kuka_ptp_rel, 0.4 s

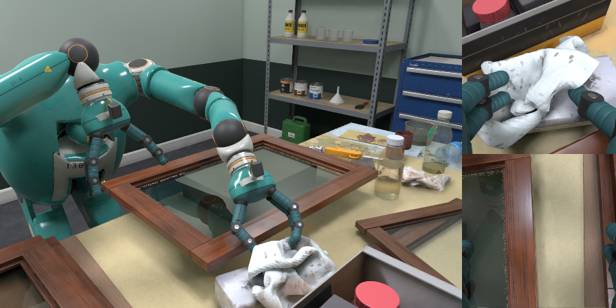R joints 105 56 -44 105 75 -101 162, 573 -109 995, 41 11 -91, -5 -99 -14, 126, tips 0 -75 145, 12 73 147, -12 74 147. L joints 109 30 -64 47 -123 44 -73, 836 20 903, 75 -26 -61, -45 -88 -18, 58, tips 0 38 146, 12 -37 147, -12 -37 147. Torso joints 373. Camera 1195 -447 1304, -66 65 -37, 70 71 0

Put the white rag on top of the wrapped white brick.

L: PTP_REL {A1 1.55, A2 7.78, A3 0.71, A4 15.08, A5 -0.31, A6 9.71, A7 7.47}
L: GRIP(58.5)
